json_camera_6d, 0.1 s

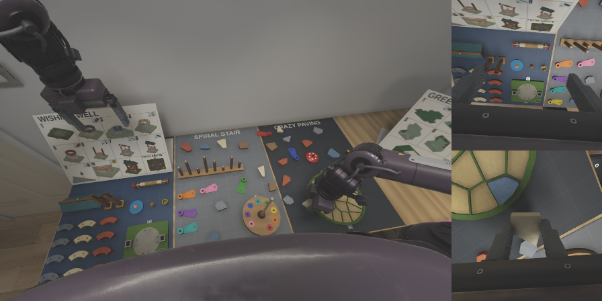R 313 192 641, 0 56 83, -35 78 -53, 37. L -338 -74 479, 0 56 83, 99 -11 8, 110. Base. Head -8 56. Camera 703, 0 -56 -83
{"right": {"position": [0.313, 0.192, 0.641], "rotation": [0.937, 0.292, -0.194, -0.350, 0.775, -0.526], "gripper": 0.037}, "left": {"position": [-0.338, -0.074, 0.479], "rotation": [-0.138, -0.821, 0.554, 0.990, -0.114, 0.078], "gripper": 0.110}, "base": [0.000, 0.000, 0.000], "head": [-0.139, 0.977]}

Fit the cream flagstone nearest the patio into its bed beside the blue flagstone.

{"right": {"position": [0.331, 0.177, 0.651], "rotation": [0.749, 0.547, -0.374, -0.663, 0.621, -0.418], "gripper": 0.027}, "left": {"position": [-0.338, -0.074, 0.479], "rotation": [-0.138, -0.822, 0.553, 0.990, -0.114, 0.077], "gripper": 0.110}, "base": [0.000, 0.000, 0.000], "head": [-0.140, 0.977]}
